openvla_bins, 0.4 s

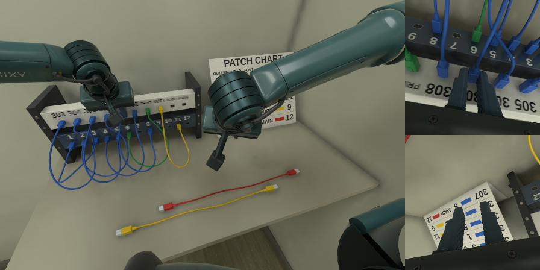R 70 -5 433, 12 20 97, -98 -12 15, 23. L -249 -65 509, -16 33 93, -96 18 -23, 14. Base. Head -17 39. Camera 445, 0 -78 -63

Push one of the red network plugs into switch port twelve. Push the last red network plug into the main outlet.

159 142 139 128 159 153 53 131 126 115 127 127 128 65 128 128 128 128 128
